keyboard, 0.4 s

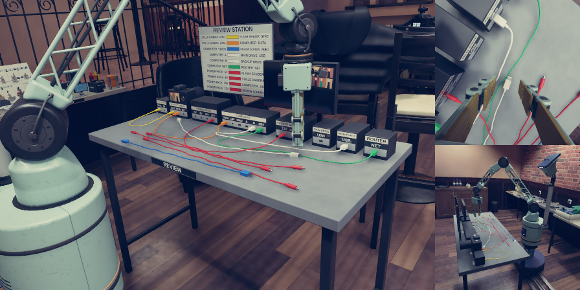R 237 392 1059, 1 100 0, -28 0 -96, 56. Base. Camera 466, -3 36 93, 100 8 0

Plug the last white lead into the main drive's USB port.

> a15 w3 e10
